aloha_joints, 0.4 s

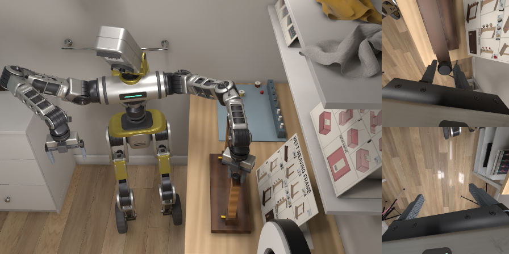R joints -24 129 35 113 -55 81 -140, 376 -276 330, 0 0 -100, 0 100 0, 110. L joints 115 34 -118 47 -66 94 151, 573 353 321, 0 1 -100, 61 79 1, 40. Torso joints 446. Base. Camera 1449 25 1437, -72 13 -68, 17 99 0
[2.007, 0.595, -2.067, 0.813, -1.160, 1.648, 2.630, 0.36, -0.418, 2.255, 0.607, 1.966, -0.968, 1.413, -2.447, 1.00, 0.446, 0.000, 0.000, 0.000]

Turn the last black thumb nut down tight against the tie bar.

[2.009, 0.591, -2.076, 0.811, -1.153, 1.647, 2.803, 0.36, -0.418, 2.255, 0.607, 1.966, -0.968, 1.413, -2.447, 1.00, 0.446, 0.000, 0.000, 0.000]
